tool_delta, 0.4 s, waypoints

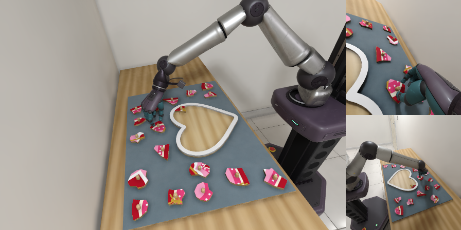R -125 510 571, 0 100 0, -68 0 -73, 14, tips 15 26 125, 15 68 126, 7 43 74, -10 40 66, -22 39 60. Base. Camera 561, -7 64 76, 99 11 0

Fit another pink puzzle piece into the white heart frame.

R500500511500500500491t500507500i500494500m500500500r500500500l500500500 B500500500
